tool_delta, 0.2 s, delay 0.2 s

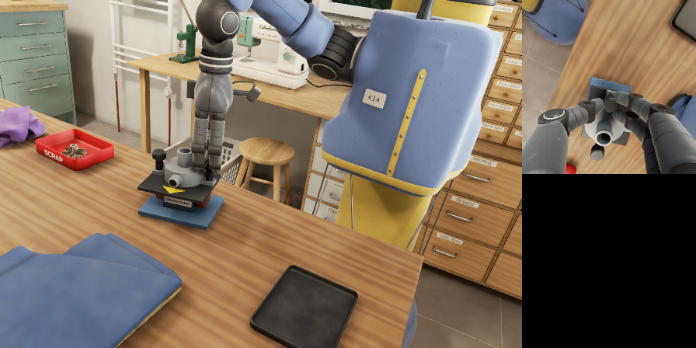R -62 353 717, 0 100 0, -5 0 -100, 14, tips 0 -20 176, 15 18 178, -15 17 177. Camera 1285, 5 46 88, 99 -11 0

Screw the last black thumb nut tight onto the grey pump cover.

R500500500500500501507t500496500i500503500m500504500
